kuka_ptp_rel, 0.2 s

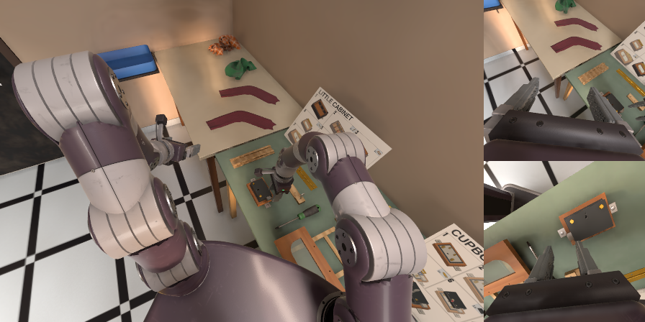R joints -27 45 32 74 13 32 78, 433 29 95, -8 9 -99, 89 46 -3, 43. L joints 44 7 19 137 128 37 14, 396 366 311, 75 7 -66, 5 -100 -5, 94. Torso joints 798. Base. Camera 12 25 865, 56 19 -81, 32 -95 0

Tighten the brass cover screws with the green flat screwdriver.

R: PTP_REL {A1 2.69, A2 -1.10, A3 1.68, A4 -0.32, A5 2.83, A6 1.20, A7 -23.51}
